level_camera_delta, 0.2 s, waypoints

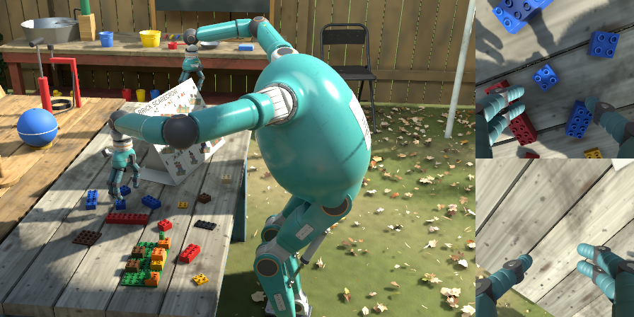R -203 737 2276, -1 100 0, -76 -1 -65, 54, tips 0 -36 146, 12 35 147, -12 35 146. L -358 824 1494, -1 100 -3, 49 3 87, 74, tips 0 46 145, 12 -45 146, -12 -45 146. Base. Camera 887, 0 43 90, 100 0 0

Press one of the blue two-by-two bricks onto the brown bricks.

R500500500500500500499t500500500i500500500m500500500 L486501547500509501501t500500500i500500500m500500500
